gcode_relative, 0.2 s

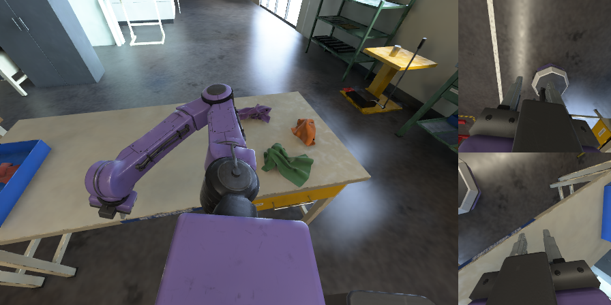R 410 -266 968, 42 0 -91, 91 0 42, 36. L 398 384 984, 0 0 -100, 18 -98 0, 50. Base. Head -86 49. Camera 55 -79 1480, 5 -66 -75, -100 -7 0

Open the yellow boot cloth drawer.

M100 (base) -59.0 0.0 -0.1
